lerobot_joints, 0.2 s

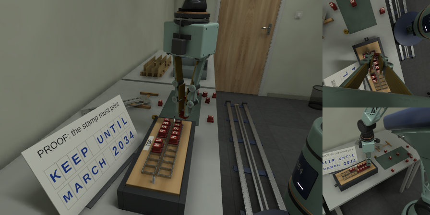R joints -8 19 130 -4 31 127, 556 61 147, 0 -3 -100, -90 44 -1, 18. Torso joints 37. Base. Camera 512 624 413, 18 -88 -43, -98 -21 3
{"j1.pos": -7.8, "j2.pos": 18.8, "j3.pos": 130.5, "j4.pos": -3.6, "j5.pos": 31.1, "j6.pos": 126.8, "grip.pos": 10, "t1.pos": 37.5, "forward.pos": 0.0, "left.pos": 0.0, "turn_left.pos": 0.0}

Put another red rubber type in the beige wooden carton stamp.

{"j1.pos": -13.6, "j2.pos": 19.5, "j3.pos": 127.9, "j4.pos": -0.3, "j5.pos": 33.1, "j6.pos": 117.2, "grip.pos": 5, "t1.pos": 37.5, "forward.pos": 0.0, "left.pos": 0.1, "turn_left.pos": 0.0}
